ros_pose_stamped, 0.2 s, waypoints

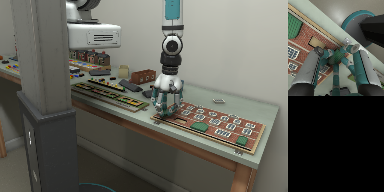R 276 -259 889, 0 0 -100, 1 100 0, 33, tips 0 -21 147, 29 -10 146, 13 18 147, -18 25 146, -31 -10 146. Base. Camera -315 -819 1244, 61 71 -35, 77 -63 6
pose: {position: {x: 0.2759, y: -0.2589, z: 0.8885}, orientation: {x: -0.007, y: -1.000, z: 0.000, w: 0.002}}
gripper: {position: 0.0333}
thumb: {thumb_x: 0.0000, thumb_y: -0.0211, thumb_z: 0.1466}
index: {index_x: 0.0294, index_y: -0.0097, index_z: 0.1460}
middle: {middle_x: 0.0130, middle_y: 0.0176, middle_z: 0.1467}
ring: {ring_x: -0.0178, ring_y: 0.0253, ring_z: 0.1462}
little: {little_x: -0.0306, little_y: -0.0103, little_z: 0.1463}
base: {forward: 0.0000, left: 0.0000, turn_left: 0.000}

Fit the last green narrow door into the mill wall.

pose: {position: {x: 0.2757, y: -0.2584, z: 0.8849}, orientation: {x: -0.007, y: -1.000, z: 0.000, w: 0.002}}
gripper: {position: 0.0184}
thumb: {thumb_x: 0.0000, thumb_y: -0.0173, thumb_z: 0.1449}
index: {index_x: 0.0263, index_y: -0.0092, index_z: 0.1450}
middle: {middle_x: 0.0118, middle_y: 0.0135, middle_z: 0.1451}
ring: {ring_x: -0.0178, ring_y: 0.0223, ring_z: 0.1452}
little: {little_x: -0.0268, little_y: -0.0087, little_z: 0.1454}
base: {forward: 0.0000, left: -0.0001, turn_left: 0.000}
